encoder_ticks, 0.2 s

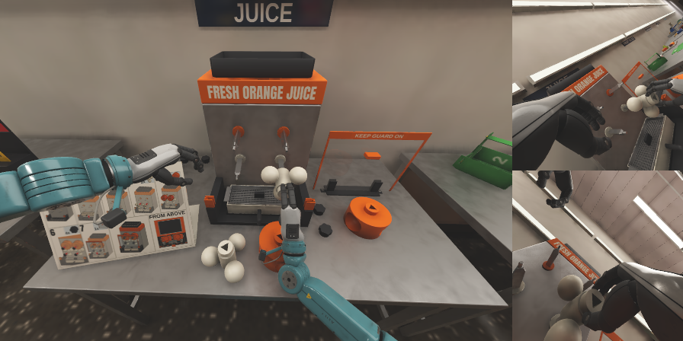R joints 21 13 -51 88 -121 -61 123, 537 -67 201, 100 3 3, -3 0 100, 36, tips 15 21 124, 23 72 125, 7 72 125. L joints 92 78 -87 135 40 -25 50, 487 180 312, 45 -35 -82, -65 50 -57, 24, tips 15 -27 125, 24 -66 125, 7 -66 125. Torso joints 279. Base. Head 3 39. Camera 165 4 594, 77 4 -63, 5 -100 0
2290,2200,1467,3048,673,1358,3453,36,15,21,124,23,72,125,7,72,125,3096,2935,1063,3581,2507,1760,2618,24,15,-27,125,24,-66,125,7,-66,125,279,0,0,2048,2079,2496

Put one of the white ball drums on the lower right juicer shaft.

2316,2191,1469,3013,675,1357,3470,22,17,47,117,22,60,123,7,61,121,3096,2935,1063,3580,2507,1761,2617,23,15,-28,125,24,-66,126,7,-66,125,279,0,0,2048,2078,2496
